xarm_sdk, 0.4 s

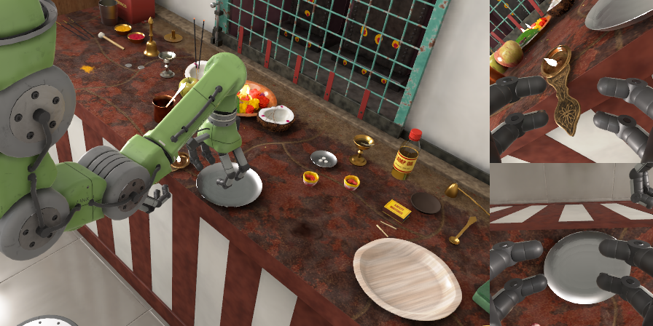R 501 -134 107, -3 0 -100, 0 100 0, 48, tips 18 -32 131, 18 32 131, -18 32 131, -18 -32 131. L 469 28 4, 97 3 -23, -12 -79 -60, 43, tips 18 30 131, 18 -30 131, -18 -30 130, -18 30 130. Camera -97 -704 832, 60 49 -64, 69 -72 10
right.set_servo_cartesian([501.2, -133.6, 106.9, -180.0, -1.8, 179.9])
right.set_gripper_position(322)
right.move_thumb(18.4, -31.9, 130.9)
right.move_index(18.4, 31.9, 130.5)
right.move_middle(-18.4, 31.9, 130.5)
right.move_ring(-18.4, -31.9, 130.5)
left.set_servo_cartesian([469.2, 27.8, 4.5, -111.2, -49.7, -72.0])
left.set_gripper_position(292)
left.move_thumb(18.4, 29.8, 130.8)
left.move_index(18.4, -29.5, 130.6)
left.move_middle(-18.4, -29.7, 130.3)
left.move_ring(-18.4, 29.8, 130.4)

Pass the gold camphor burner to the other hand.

right.set_servo_cartesian([511.8, -53.1, 103.8, -179.9, -4.3, 178.1])
right.set_gripper_position(321)
right.move_thumb(18.4, -31.8, 131.0)
right.move_index(18.4, 31.7, 131.2)
right.move_middle(-18.4, 31.7, 131.2)
right.move_ring(-18.4, -31.6, 131.2)
left.set_servo_cartesian([465.0, 36.4, -3.8, -87.2, -29.2, -87.3])
left.set_gripper_position(288)
left.move_thumb(18.4, 29.4, 130.7)
left.move_index(18.4, -29.6, 130.5)
left.move_middle(-18.4, -29.9, 130.0)
left.move_ring(-18.4, 29.9, 130.2)
